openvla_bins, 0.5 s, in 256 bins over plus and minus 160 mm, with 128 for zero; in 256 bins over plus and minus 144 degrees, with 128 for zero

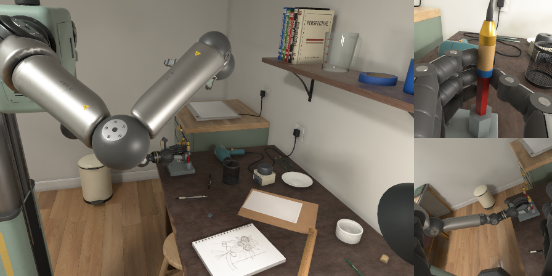R -52 -207 932, -35 -12 93, 88 29 37, 126, tips 0 -75 145, 23 74 147, 0 74 147, -23 74 147. L -101 74 1514, 91 -12 39, 41 36 -84, 7, tips 0 14 144, 23 -12 146, 0 -11 146, -23 -11 147. Base. Camera 1520, 3 -92 -38

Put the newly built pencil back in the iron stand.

128 128 128 128 128 128 255 128 128 128 128 128 128 128 128 128 128 128 128 127 136 131 128 128 128 0 128 128 128 128 128 128 128 128 128 128 128 128 128 128 128
